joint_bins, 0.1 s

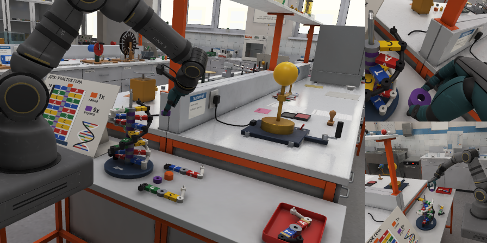R joints 32 24 -4 101 51 64 -76, 459 -117 247, -16 39 -91, 93 37 -1, 12, tips 13 22 104, 13 56 105, 5 37 53. Torso joints 573. Base. Camera -341 -646 487, 83 49 -27, 52 -85 7

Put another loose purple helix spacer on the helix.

120 123 132 125 125 130 138 0 128 128 128 128 128 128 128 129 128 128 128 128 128
